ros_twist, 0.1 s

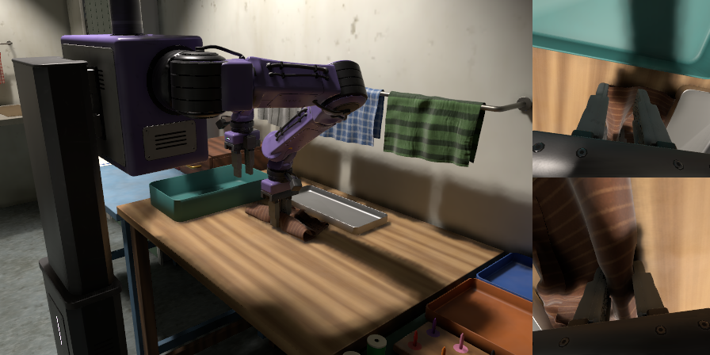R 422 -34 16, 0 -1 -100, -100 1 0, 29. L 413 125 122, 0 0 -100, 100 -1 0, 31. Base. Camera -330 -939 536, 58 75 -32, 79 -62 -1

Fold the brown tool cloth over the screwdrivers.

right_twist: {linear: {x: -0.004, y: 0.000, z: 0.031}, angular: {x: 0.00, y: 0.00, z: 0.00}}
right_gripper: {position: 0.027}
left_twist: {linear: {x: 0.000, y: 0.000, z: 0.000}, angular: {x: 0.00, y: 0.00, z: 0.00}}
left_gripper: {position: 0.031}
cmd_vel: {linear: {x: 0.000, y: 0.000}, angular: {z: 0.00}}
